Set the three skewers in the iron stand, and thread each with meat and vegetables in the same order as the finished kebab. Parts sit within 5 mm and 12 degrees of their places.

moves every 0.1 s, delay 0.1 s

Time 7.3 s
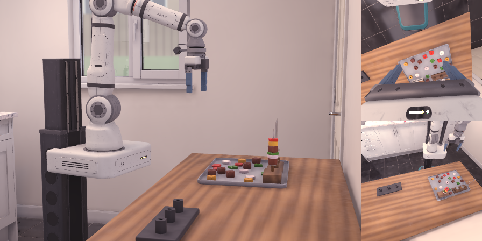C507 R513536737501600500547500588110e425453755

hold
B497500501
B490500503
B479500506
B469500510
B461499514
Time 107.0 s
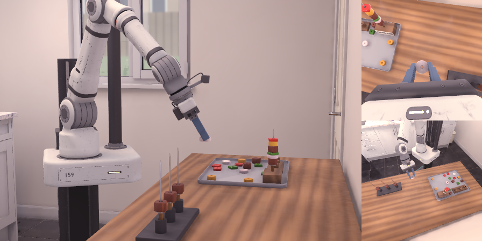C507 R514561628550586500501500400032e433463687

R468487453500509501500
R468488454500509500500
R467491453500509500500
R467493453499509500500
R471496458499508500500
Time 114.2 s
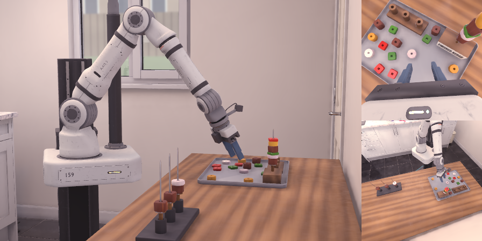C507 R552593711545587521542500409050e466474710

R514507524500496499500
R508504514
R503501505501499500500
hold
hold
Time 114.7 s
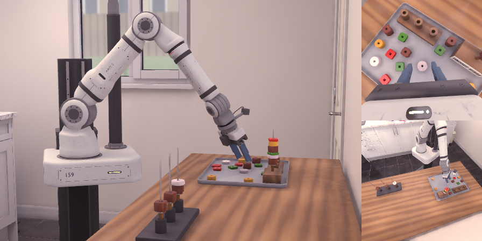C507 R557596720544587524547500412050e469477713

hold
R500500500
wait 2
R502507501499500500497
R504515502499500500496
R504522502
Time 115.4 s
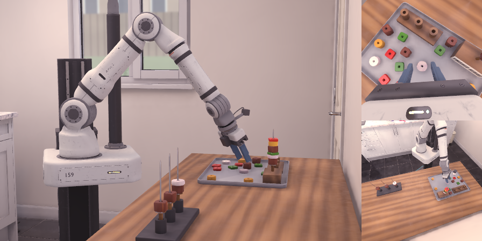C507 R557599721544587523547500412046e471478713

R502523501500500500497
R500519500
R500513500500500500497
R500506500
R500501500500500500497
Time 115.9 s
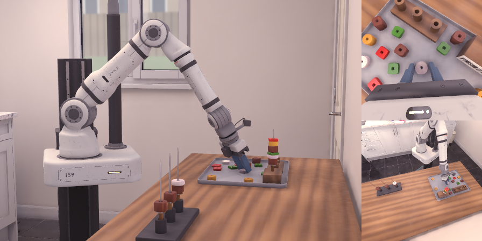C507 R558607721544587523547500412040e476483712

hold
R500500500500500500497
hold
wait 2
R499492500500500500497
R499482500500500500496
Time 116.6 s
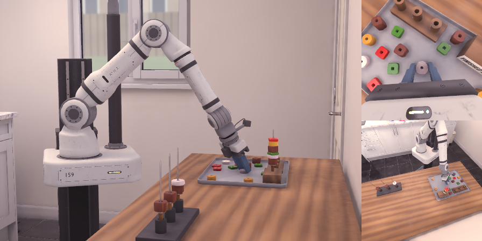C507 R558607721544587523547500412034e475483712

R498469496500501500509
R495462489500502500509
R488461475500503500500
R482465463500505500500
R478472454500506500500
